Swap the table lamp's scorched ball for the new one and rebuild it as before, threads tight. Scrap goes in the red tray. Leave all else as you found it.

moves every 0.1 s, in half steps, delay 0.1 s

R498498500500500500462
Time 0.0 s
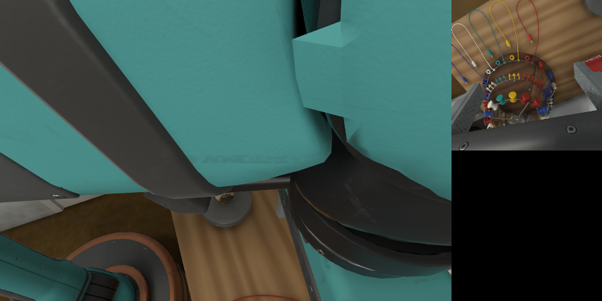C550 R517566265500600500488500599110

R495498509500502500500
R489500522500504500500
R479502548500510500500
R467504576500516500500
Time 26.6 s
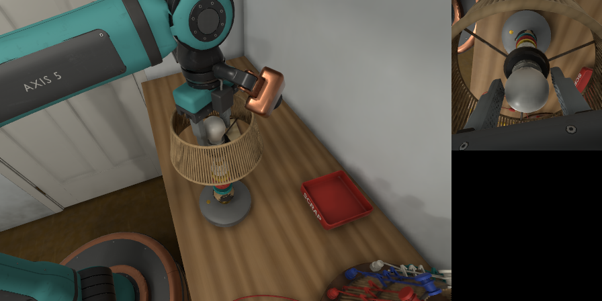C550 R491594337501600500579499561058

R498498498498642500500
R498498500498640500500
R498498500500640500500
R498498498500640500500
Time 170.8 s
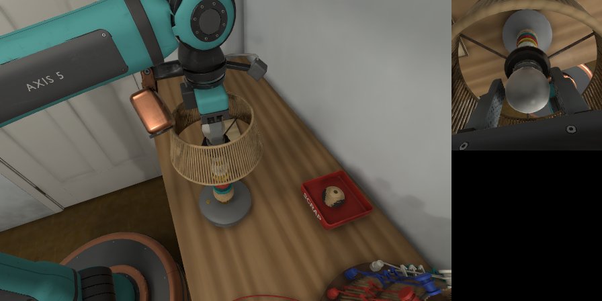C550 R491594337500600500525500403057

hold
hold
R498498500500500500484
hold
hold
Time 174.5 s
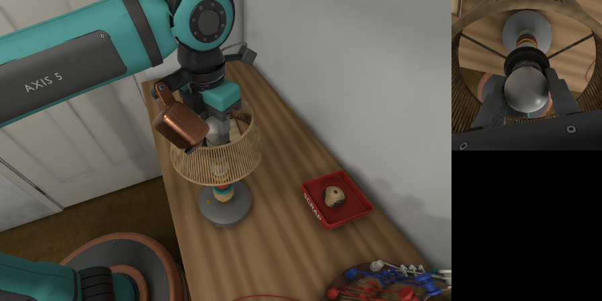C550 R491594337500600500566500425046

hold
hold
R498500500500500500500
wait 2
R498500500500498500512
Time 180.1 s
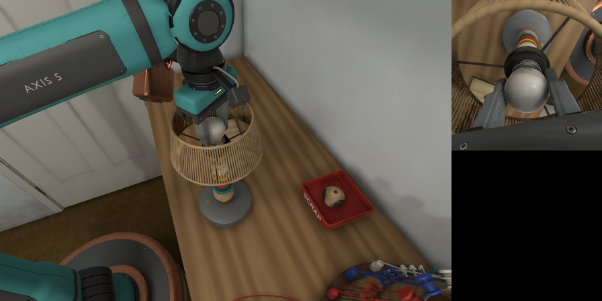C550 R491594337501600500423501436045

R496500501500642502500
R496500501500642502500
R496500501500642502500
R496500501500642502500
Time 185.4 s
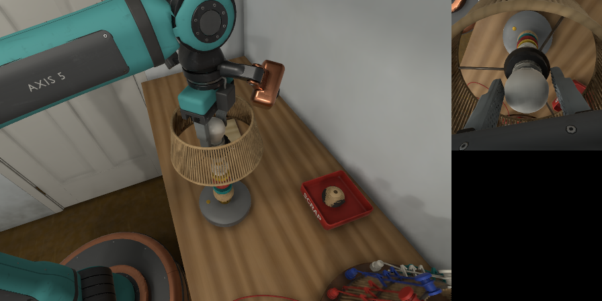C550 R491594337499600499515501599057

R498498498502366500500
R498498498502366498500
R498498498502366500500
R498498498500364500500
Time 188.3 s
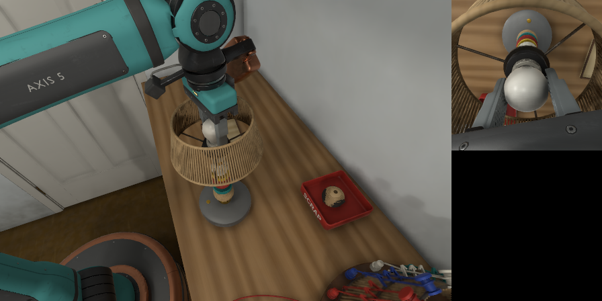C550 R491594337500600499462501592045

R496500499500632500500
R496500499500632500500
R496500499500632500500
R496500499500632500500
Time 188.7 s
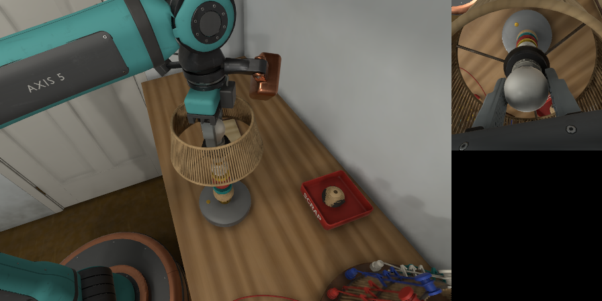C550 R491595337500600500547500588045

R496500501500630500500
R496500501500620500500
R496500501500600500500
R496498501500584500500
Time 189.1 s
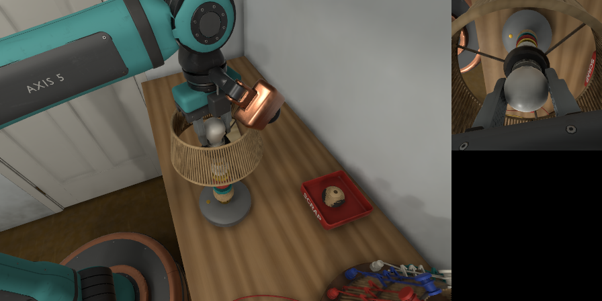C550 R491595337500600500594500535045

R496498501500574500500
R496498501500572500500
R496498501500570500500
R496498501500558500500
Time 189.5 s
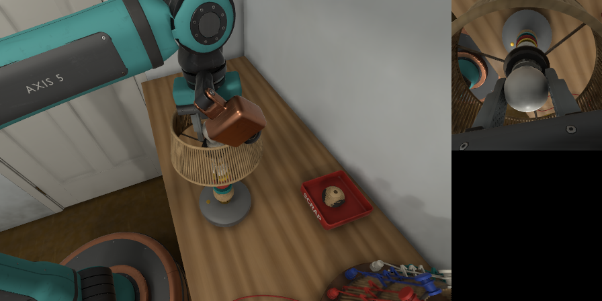C550 R491595337500600500600500493045

R496498501500536500500
hold
hold
hold
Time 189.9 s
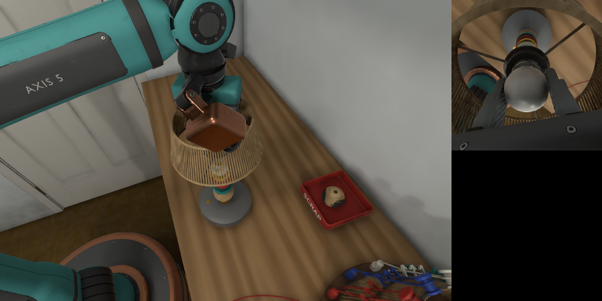C550 R491595337500600500598500478045

hold
R498498500500500500500
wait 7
R498498500500500500530
hold
hold
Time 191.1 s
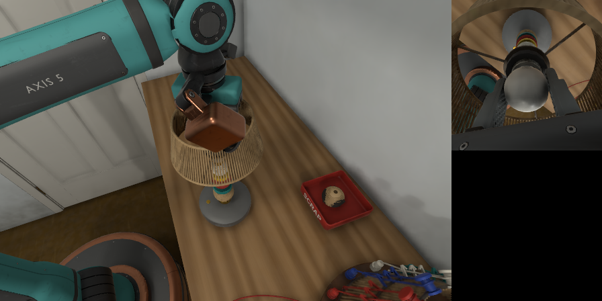C550 R491595337500600500598500478070

R498498498
R498494498
R498484498500496500500
R498466500500490500500
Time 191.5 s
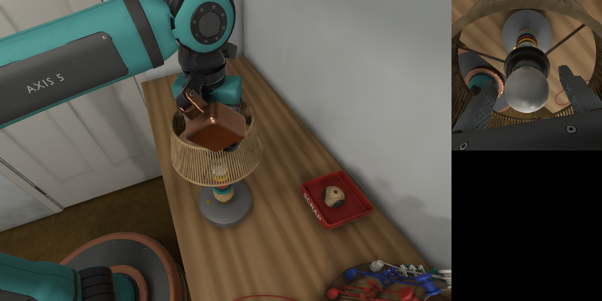C550 R491594337500600500598500478075

R498436500500478500500
R496412501500470500500
R487404506500466500500
R472414518500468500500
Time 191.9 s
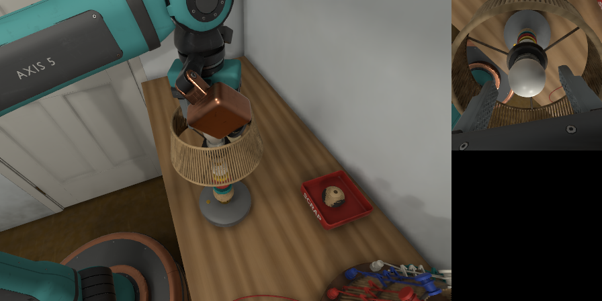C550 R491584337500600500600500491075

R447440538500478500500
R423466556
R405484571
R400494575
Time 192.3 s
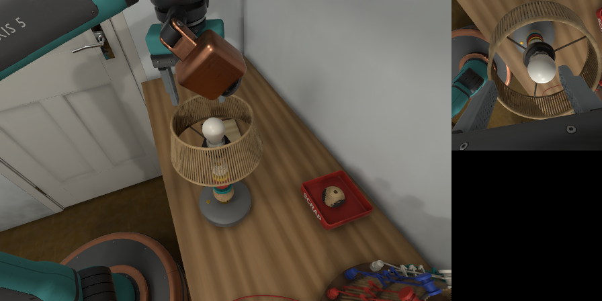C550 R480574346500600499600500503075

R402496573
R409496566
R429496551
R449498536
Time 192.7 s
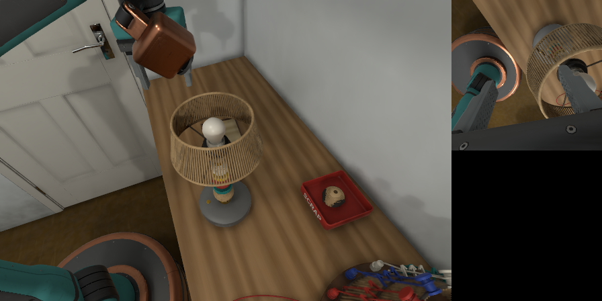C550 R466573356500600499600500503075

R472498518
hold
R494498501
hold
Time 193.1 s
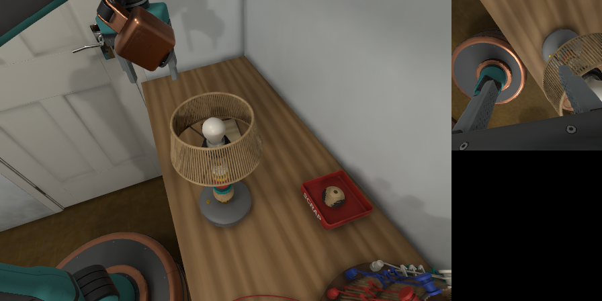C550 R461573360500600500600500503075

hold
hold
hold
hold
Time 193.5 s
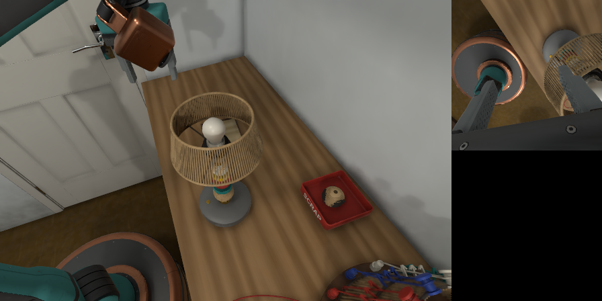C550 R461573360500600500600500503075

hold
hold
hold
hold
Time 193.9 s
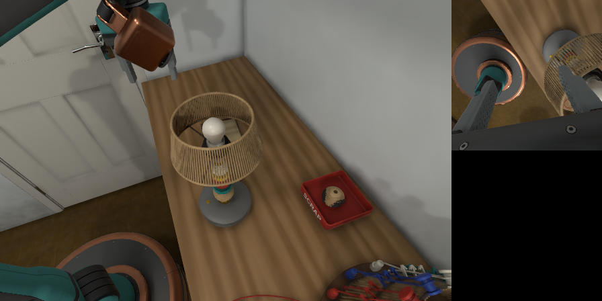C550 R461573360500600500600500503075

done
